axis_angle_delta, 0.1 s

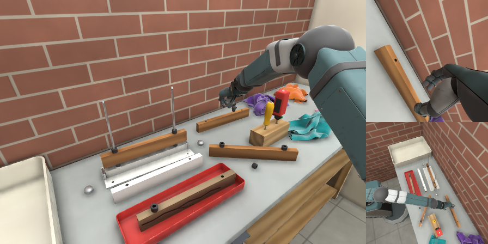R 785 -285 128, 18 -43 -89, 98 9 16, 43, tips 15 19 124, 24 76 125, 6 77 125. Base. Camera 105 299 527, 79 -39 -48, -46 -89 -3

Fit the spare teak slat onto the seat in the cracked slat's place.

position: 4.6 -1.6 -0.4; rotation: 0.57 -0.64 -0.51 2.9; gripper: 4.6; thumb: 0.0 -0.2 0.0; index: 0.1 0.1 0.0; middle: 0.0 0.0 0.0
base: 0.0 0.0 0.0
